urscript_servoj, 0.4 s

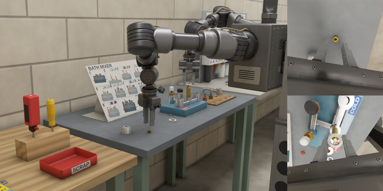R joints 110 -1 -108 99 -70 17 61, 469 -2 980, 0 -1 -100, -78 -62 0, 35. L joints 107 67 -127 128 -68 -8 -134, 366 420 871, 1 0 -100, -98 20 -1, 34. Torso joints 728. Base. Camera -585 1430 1304, 68 -70 -22, -72 -70 1
servoj([1.9171, -0.0089, -1.8776, 1.7237, -1.2188, 0.2958, 1.0601]) # right
rq_move(173) # right
servoj([1.8620, 1.1645, -2.2171, 2.2267, -1.1941, -0.1371, -2.3414]) # left
rq_move(175) # left
set_torso([0.728])
set_base([0.000, 0.000, 0.0000])

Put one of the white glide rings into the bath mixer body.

servoj([1.8984, -0.0117, -1.8864, 1.7231, -1.2126, 0.2757, 1.0610]) # right
rq_move(188) # right
